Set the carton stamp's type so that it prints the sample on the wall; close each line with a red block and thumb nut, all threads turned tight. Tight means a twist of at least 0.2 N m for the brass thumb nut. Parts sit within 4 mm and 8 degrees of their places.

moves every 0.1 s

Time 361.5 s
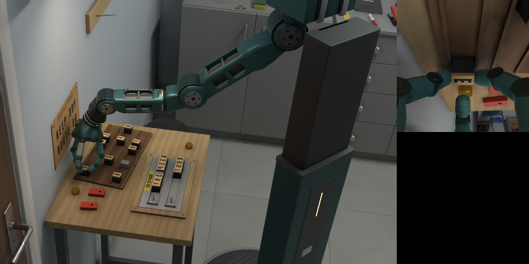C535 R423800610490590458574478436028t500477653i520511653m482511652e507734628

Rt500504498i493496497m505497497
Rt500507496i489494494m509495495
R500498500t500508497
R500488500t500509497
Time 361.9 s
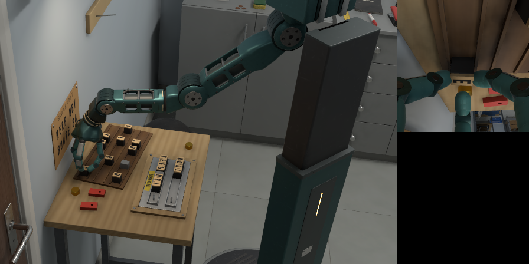C535 R423800610490590458574478436020t500477652i518510652m489506648e507734628

R502479500
R513474499500499500500
R527477499
R542485498500498500500
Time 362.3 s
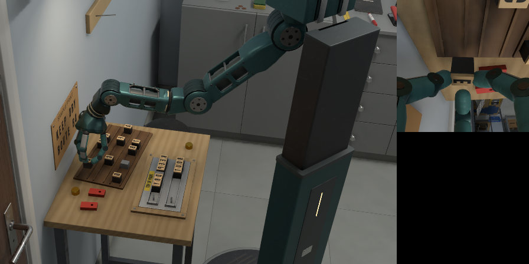C535 R428791610490590458574479436019t500478652i518510652m491505648e513740628

R552494497500497500500
R557500497499496499500
R557501498499497499500
R557501498500497499500
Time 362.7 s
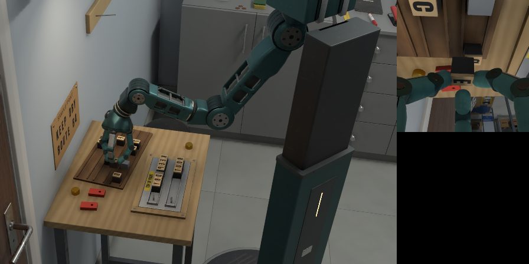C535 R450789608491590457576478439019t500478652i518510652m491505647e532754629

R557501497500497499500
R558501497500496499500
R558501497
R557501497500497499500
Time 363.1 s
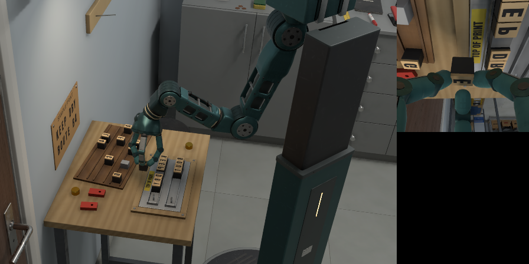C535 R474789607493590457579479442019t500478652i518510652m491505647e552762630

R556501497499497499500
R551504498499497500500
R543508498500497500500
R526514499
